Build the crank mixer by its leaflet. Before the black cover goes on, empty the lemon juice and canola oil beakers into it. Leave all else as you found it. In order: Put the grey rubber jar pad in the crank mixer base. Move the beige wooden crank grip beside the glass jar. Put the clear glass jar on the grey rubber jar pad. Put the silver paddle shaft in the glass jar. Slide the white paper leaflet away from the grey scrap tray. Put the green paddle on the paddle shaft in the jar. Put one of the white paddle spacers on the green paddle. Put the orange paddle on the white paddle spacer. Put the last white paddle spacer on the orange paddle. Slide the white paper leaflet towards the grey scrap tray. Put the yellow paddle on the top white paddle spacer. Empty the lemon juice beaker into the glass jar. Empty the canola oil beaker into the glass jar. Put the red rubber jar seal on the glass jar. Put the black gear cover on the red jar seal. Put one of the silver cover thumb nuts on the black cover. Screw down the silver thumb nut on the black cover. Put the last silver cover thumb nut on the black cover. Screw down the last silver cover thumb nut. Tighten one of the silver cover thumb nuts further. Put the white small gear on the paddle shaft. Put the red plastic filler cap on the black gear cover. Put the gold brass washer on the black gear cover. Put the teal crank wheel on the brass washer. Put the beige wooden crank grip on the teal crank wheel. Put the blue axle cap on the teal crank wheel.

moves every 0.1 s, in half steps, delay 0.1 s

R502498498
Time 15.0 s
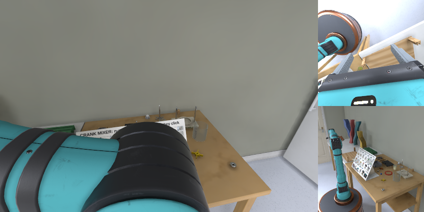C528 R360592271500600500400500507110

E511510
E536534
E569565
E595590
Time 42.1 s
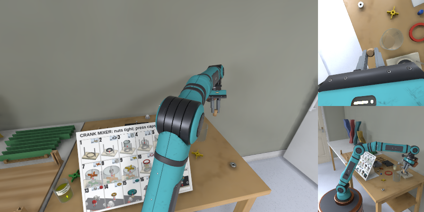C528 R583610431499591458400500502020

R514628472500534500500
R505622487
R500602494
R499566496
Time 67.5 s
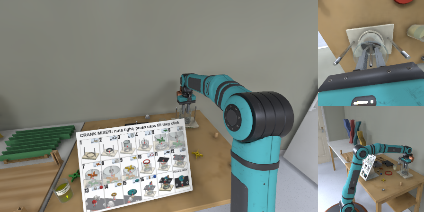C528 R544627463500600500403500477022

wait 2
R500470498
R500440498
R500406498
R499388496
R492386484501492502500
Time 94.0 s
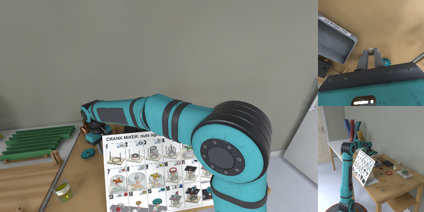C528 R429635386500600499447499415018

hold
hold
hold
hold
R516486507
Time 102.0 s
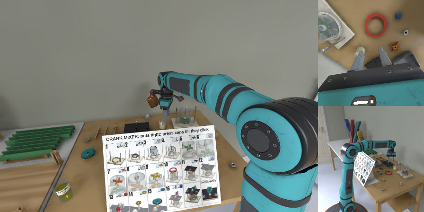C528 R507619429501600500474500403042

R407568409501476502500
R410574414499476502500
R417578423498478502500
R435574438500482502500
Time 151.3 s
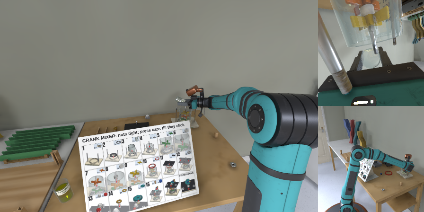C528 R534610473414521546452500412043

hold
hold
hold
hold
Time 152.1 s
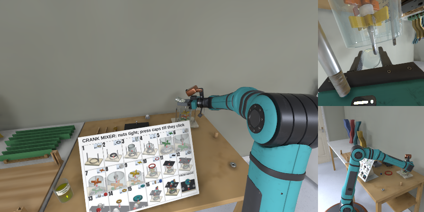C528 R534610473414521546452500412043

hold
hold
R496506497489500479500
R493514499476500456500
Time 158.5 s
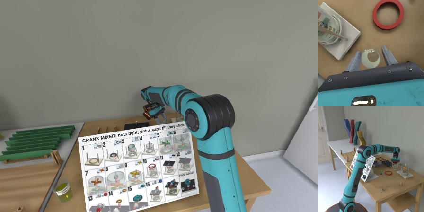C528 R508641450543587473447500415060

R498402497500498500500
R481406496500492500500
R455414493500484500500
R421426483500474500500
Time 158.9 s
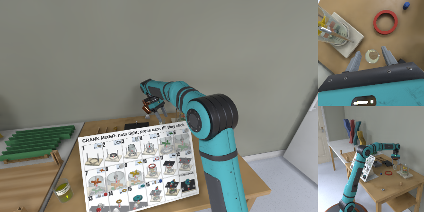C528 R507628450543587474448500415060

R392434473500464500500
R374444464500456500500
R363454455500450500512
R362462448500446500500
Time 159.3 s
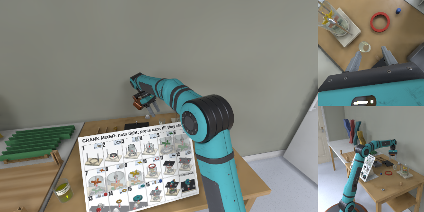C528 R493618447546587481462500407060

R362468440500444500500
R366474433500442500500
R367478425500442500500
R370482420500440500500
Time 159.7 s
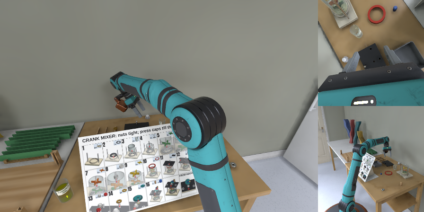C528 R472613439550586495491500400072

R373484412500440502500
R378486406500438502500
R381490400500438502500
R387492394500438502500
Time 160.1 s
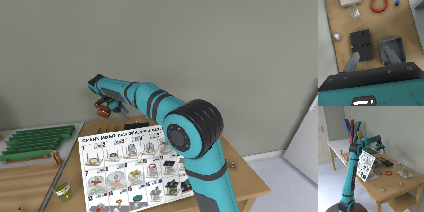C528 R449610424548586514527500404072

R391494389500438500500
R398496382500438500500
R403498378500438500500
R410500373499438502500
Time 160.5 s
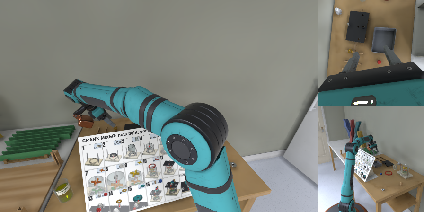C528 R432610408542586529557500418072

R417504368499438502500
R424506363499440501500
R430508360499440501500
R437510355498442501500
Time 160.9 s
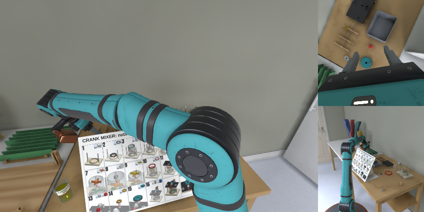C528 R421611390532586539578500437072

R442510353498442501500
R451514348498444501500
R460518348498444501500
R469524349498448501500
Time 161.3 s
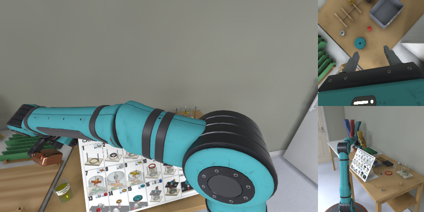C528 R410613366517586547594500467072

R477528356499452502500
R485532382500462502500
R492532412500472502500
R498524448
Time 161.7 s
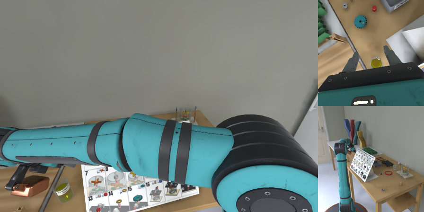C528 R406617347506586550599500489072

R500514472498492500500
hold
hold
hold
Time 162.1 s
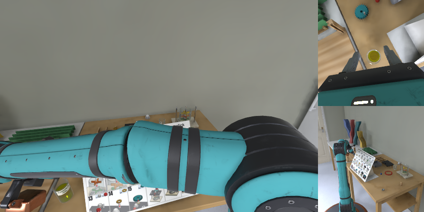C528 R406620340502586550600500496072

hold
R504516496
R504534496
R504550494
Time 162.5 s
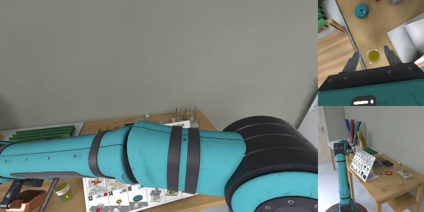C528 R406620340502587550600500496072

R502554496
R502554496
R502554498
R502552498
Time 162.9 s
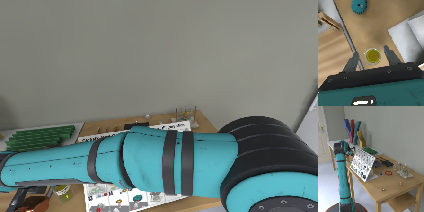C528 R406629340502587550600500496072

R502548498
R502534498
hold
hold
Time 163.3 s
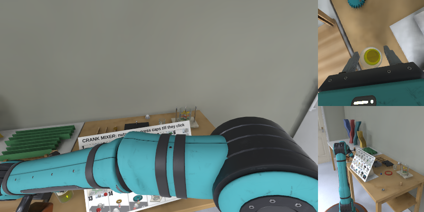C528 R406637340502587550600500496072

hold
R502498498500500500472
hold
hold
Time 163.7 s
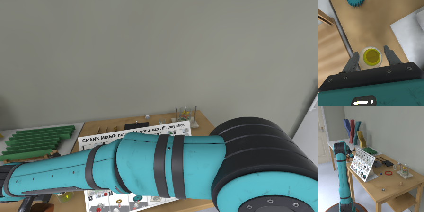C528 R406638340502587550600500496055

hold
R500496498
R500480498
R502462498500500500490
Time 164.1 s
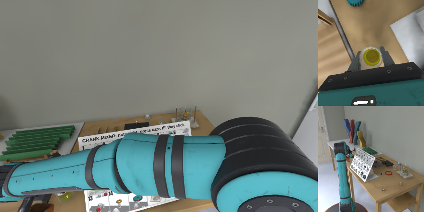C528 R406638340502587550600500496051

R502440498
R502426498
R502424498
R502434498
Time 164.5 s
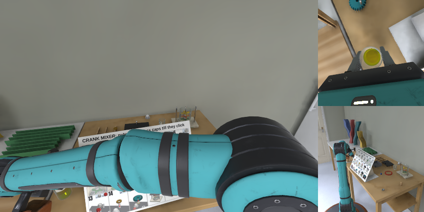C528 R406631340502587550600500497051

R502452498
hold
hold
hold
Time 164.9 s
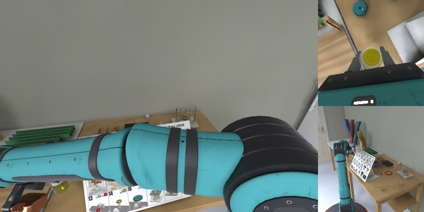C528 R406623340502587550600500496051

hold
hold
R505490518500504502500
R510482542500512500500
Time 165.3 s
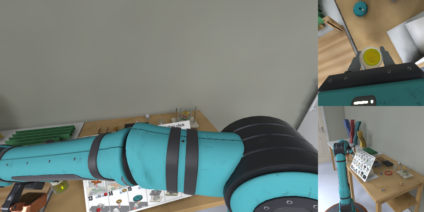C528 R406623340502587550600500496051

R521476577500522500500
R530472607500530500500
R543470627502536500500
R549468637502540500500
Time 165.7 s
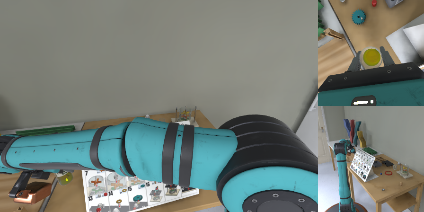C528 R408620349506587549599500488051

R559470640502542500500
R562472640502544500500
R569474638502546499500
R574472637502548499500
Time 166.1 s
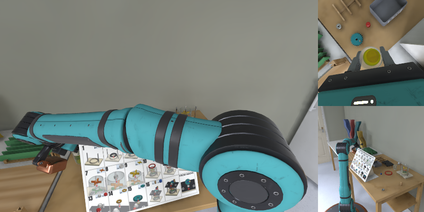C528 R416616370516587547594500467051

R578474634502548499500
R583474631502548499500
R588474627502548499500
R593476625500548500500
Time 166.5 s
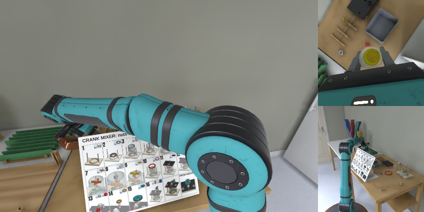C528 R427613391528587541583500445051

R596476623500548500500
R601476619502548499500
R604476614501548499500
R607478612501548499500
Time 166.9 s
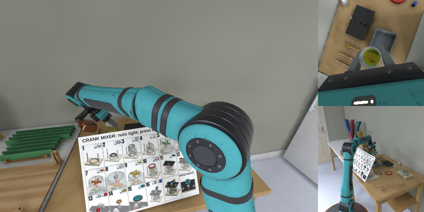C528 R441610410537587533567500425051

R611478608501548498500
R614478605501550498500
R617478600503550499500
R621480598500548500500
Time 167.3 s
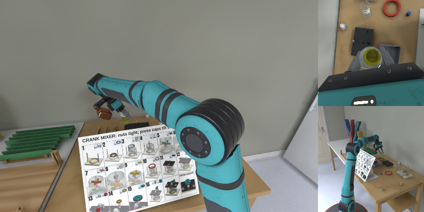C528 R457607428544587522546500411051

R624480592500548500500
R627482590500548500500
R630482585501548498500
R632482580500548498500
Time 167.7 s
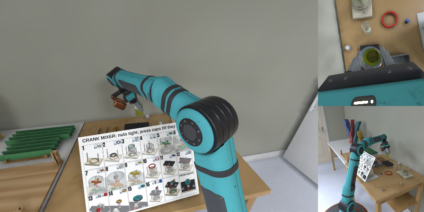C528 R475604442548587510521500402051

R634484575500548498500
R637486570502546498500
R639488567502546500500
R641490562502546500500
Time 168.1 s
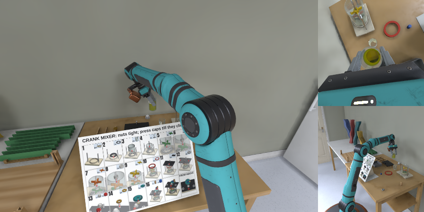C528 R496602455550587497496500400051

R645490555500544500500
R644494551500544498500
R644500545500542498500
R636504537499540498500
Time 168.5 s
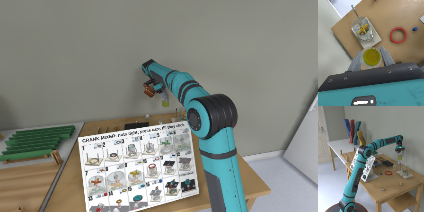C528 R517602464547587486472500404051

R613512526500532500500
R585518516500522500500
R550514507502512499500
R526506502502506499500
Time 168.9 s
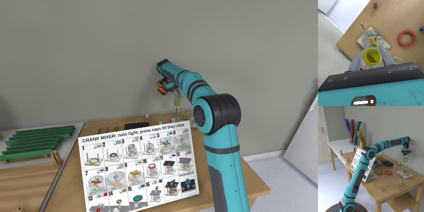C528 R535604469544587477455499411051

hold
hold
hold
hold
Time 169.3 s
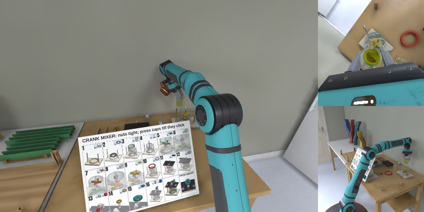C528 R538605470544587476452500412051

R501498497503500505500
R499500498506500511500
R496502500511500521500
R493502504517500532500
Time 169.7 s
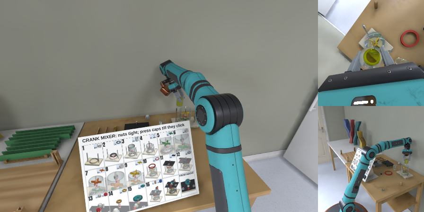C528 R538605470542588477452500412051

R489508506521500539500
R489516506525500546500
R489530504526500547500
R487540505527500549500
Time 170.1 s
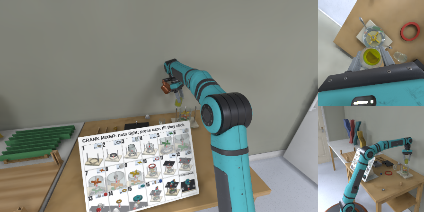C528 R537607471526595485452500412051

R487540505527500549500
R489536506527500549500
R491524505527500549500
R493514504527500549500
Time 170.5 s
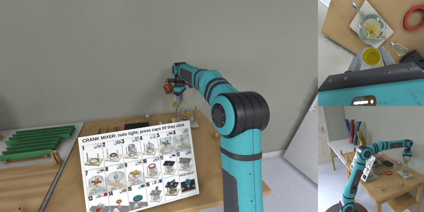C528 R534614472498600500453500412051

R492506502527500547500
R495502503525502543500
R496498500523502538500
R498498501519502535500
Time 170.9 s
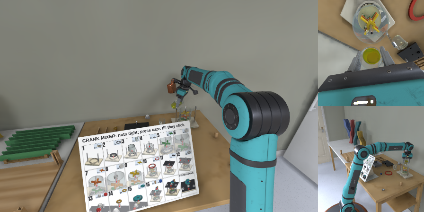C528 R533616473477597512453500412051

R498498501517500532500
R498496501517500532500
R500496500516500530500
R499492498516500530500
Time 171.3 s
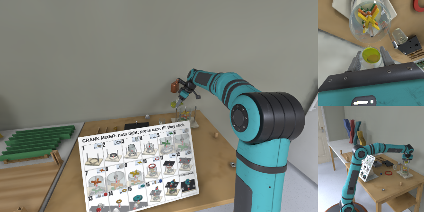C528 R533616473461590521452500412051

R499492498516500530500
R501490497516500530500
R499490498516500530500
R502490499516500530500
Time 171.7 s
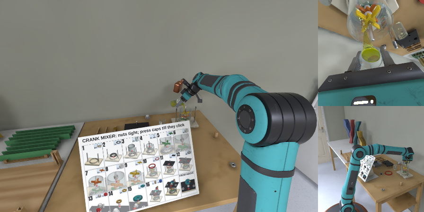C528 R532615473447580528452500412051

R502490499517500527500
R501492497517500527500
R501488497517500527500
R503488496516500530500
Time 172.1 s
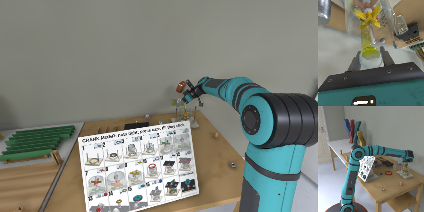C528 R532614473435567535452500412051

R504486498516500530500
R503486496516500530500
R504486498516500530500
R504486495516500530500
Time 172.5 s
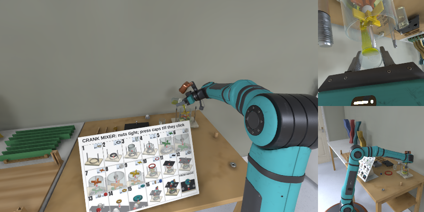C528 R533613473427555540452500412051

R504486495516500530500
R504486495516500530500
R505486497515500528500
R505488497515500528500
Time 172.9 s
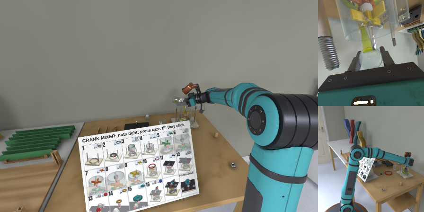C528 R533611473419539544452500412051

R505490497513500525500
R504490495512500523500
hold
hold
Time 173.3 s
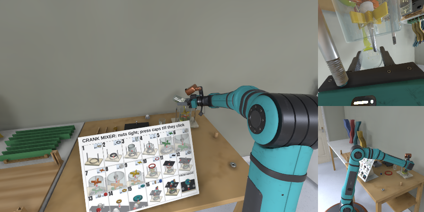C528 R534610473414523546452500412051

hold
hold
hold
hold
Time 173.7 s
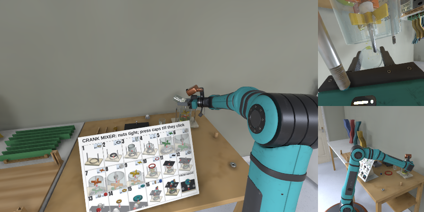C528 R534609472414521546452500412051

hold
hold
hold
hold
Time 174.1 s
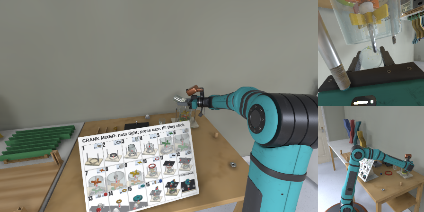C528 R534609472414521546452500412051

R499496498
R496498497
hold
hold
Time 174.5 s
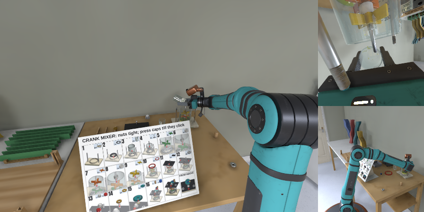C528 R534609472414521546452500412051

hold
hold
hold
hold
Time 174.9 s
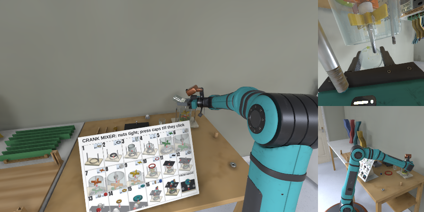C528 R534609472414521546452500412051

hold
hold
hold
hold
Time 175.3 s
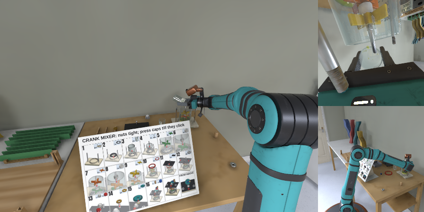C528 R534609472414521546452500412051

hold
R496504500489500479500
R491514500476500456500
R488520502465500435500
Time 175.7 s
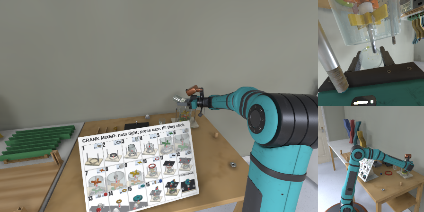C528 R534610472414523546453500412051

R490524503460500424500
R497522504457502419500
R501518502458502416500
R506512499459502418500
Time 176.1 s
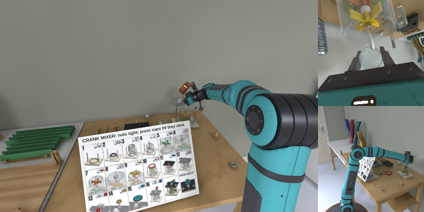C528 R532614473429559537453499412051

R508506498459500418500
R512500496458500418500
R515494494457500419500
R516486492460502424500
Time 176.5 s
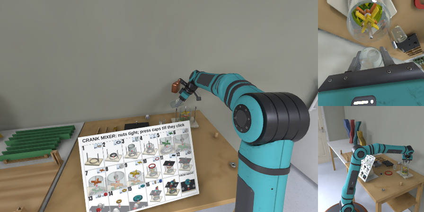C528 R532616473461590520453499412051

R516480492464502433500
R516466492467502438500
R515452490469500444500
R515446490471500447500
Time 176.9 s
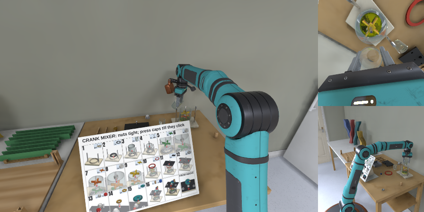C528 R535614472498600501452500412051

R515452490472500449500
R516464487471500447500
R516476487468500447500
R509474488474498457500
